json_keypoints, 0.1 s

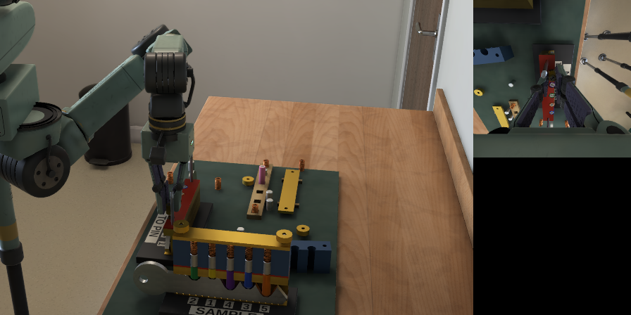R 508 -129 122, 0 0 -100, -99 15 0, 12. Base. Camera 616 -1220 744, 1 90 -44, 100 0 2
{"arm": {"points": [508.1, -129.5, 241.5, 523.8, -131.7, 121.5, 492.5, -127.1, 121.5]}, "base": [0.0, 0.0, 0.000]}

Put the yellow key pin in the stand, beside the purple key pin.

{"arm": {"points": [508.8, -128.7, 236.5, 522.5, -130.7, 116.5, 495.2, -126.7, 116.5]}, "base": [-0.1, 0.1, 0.000]}
